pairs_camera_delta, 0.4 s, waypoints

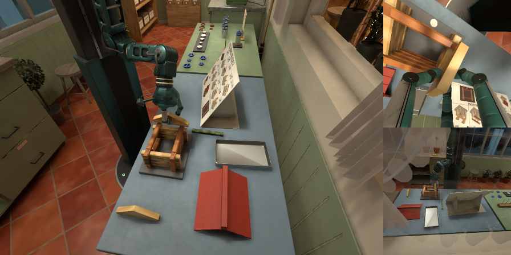R -85 -42 764, 6 60 79, 20 -79 58, 19, tips 0 -23 153, 14 8 151, -12 7 152. Base. Camera 666, -3 -70 -71

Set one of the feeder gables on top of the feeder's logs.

position x=-8 y=+5 z=+5 rotation rx=-0.8 ry=-1.5 rz=-0.6 grip=-15 thumb thumb_x=+0 thumb_y=+6 thumb_z=-2 index index_x=+1 index_y=-3 index_z=-1 middle middle_x=+1 middle_y=-4 middle_z=-2
